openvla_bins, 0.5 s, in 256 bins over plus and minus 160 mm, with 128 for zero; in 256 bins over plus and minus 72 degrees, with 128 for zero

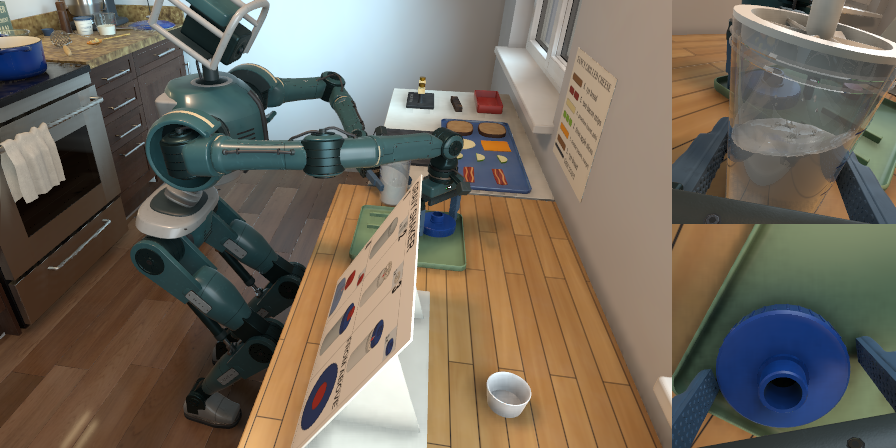R 249 -3 1220, 0 86 51, -80 30 -52, 110. L 158 -111 1329, 42 63 -65, -90 23 -36, 77. Base. Camera 643, 1 -86 -52

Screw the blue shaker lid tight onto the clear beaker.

128 128 128 128 128 128 255 128 128 128 128 128 128 155 128 128 128
